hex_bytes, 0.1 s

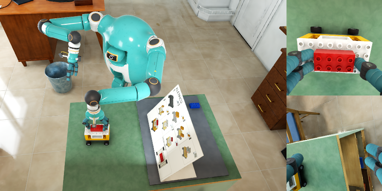R -370 944 954, -14 88 -45, 2 45 89, 99, tips 0 -59 146, 12 58 147, -12 58 147. L -174 988 626, -1 100 -2, -100 -1 -5, 62, tips 0 40 145, 12 -39 146, -12 -39 146. Base. Camera 1964, 6 75 66, 100 -8 0

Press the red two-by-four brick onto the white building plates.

8008008008008008003578008008008008008008008008008018017C480080080070880082B8008007D78008007D7800800800800
